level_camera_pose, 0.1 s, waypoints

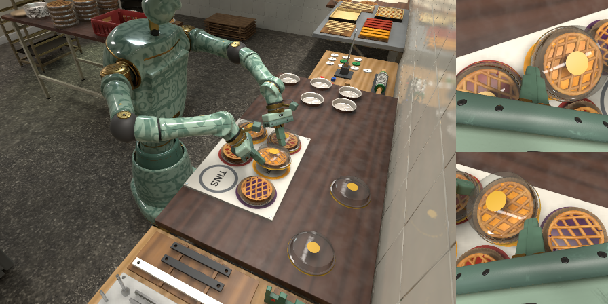R 120 698 751, 67 75 -2, 6 -8 -100, 0. L 211 710 863, 21 83 -52, -87 -9 -49, 0. Base. Camera 790, 0 66 75, 100 0 0
R530674438567575498506492400000 L553678466521583448413491451000 B500500500

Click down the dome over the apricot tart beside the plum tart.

R530674438566575499506493400000 L552677465520583448413491452000
